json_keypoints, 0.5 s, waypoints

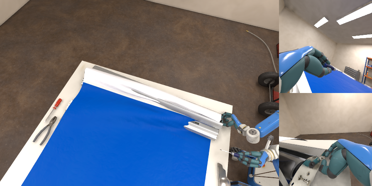R 731 1 4, 77 7 -63, 9 -100 0, 5, tips 18 33 106, 18 61 108, 6 43 71. L 654 287 211, 97 17 -18, 6 -88 -48, 8, tips 15 -36 124, 24 -59 125, 7 -58 125. Base. Camera 1073 708 1161, 19 -49 -85, -91 -41 4
{"right": {"points": [637.7, -7.0, 79.8, 729.4, 13.8, 4.1, 731.7, -10.9, 4.2], "thumb": [17.8, 32.6, 106.4], "index": [18.5, 61.5, 108.2], "middle": [6.4, 43.3, 70.8]}, "left": {"points": [538.2, 266.9, 233.4, 655.2, 275.2, 204.9, 653.5, 299.4, 218.0], "thumb": [15.2, -35.9, 124.3], "index": [24.0, -59.2, 124.9], "middle": [6.7, -57.7, 125.2]}, "base": [0.0, 0.0, 0.000]}

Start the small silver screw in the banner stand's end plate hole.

{"right": {"points": [630.2, -8.0, 82.5, 721.9, 13.1, 6.8, 724.2, -12.2, 6.9], "thumb": [17.9, 32.4, 106.2], "index": [18.3, 62.3, 108.2], "middle": [6.4, 43.3, 73.7]}, "left": {"points": [538.0, 266.6, 233.6, 654.8, 278.2, 206.9, 653.6, 295.8, 216.4], "thumb": [16.3, -43.8, 121.3], "index": [22.7, -52.7, 122.7], "middle": [5.7, -55.5, 124.3]}}
